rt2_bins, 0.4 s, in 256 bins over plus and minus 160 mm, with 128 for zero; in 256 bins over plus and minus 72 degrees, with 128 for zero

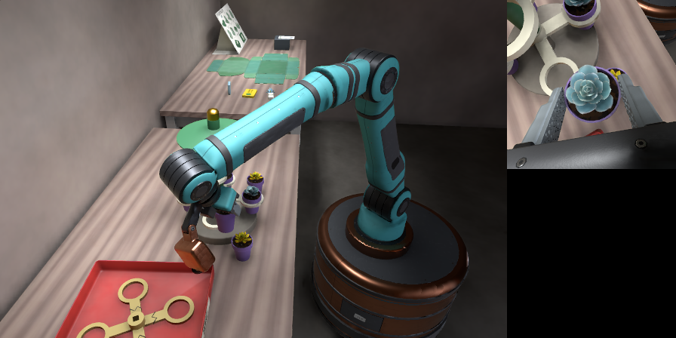R 707 246 183, -34 -47 -81, -82 57 1, 57. Base. Camera 779 913 747, -18 -81 -56, -97 22 -1

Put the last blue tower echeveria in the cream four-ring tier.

0 142 112 124 113 137 149 129 128 128 128
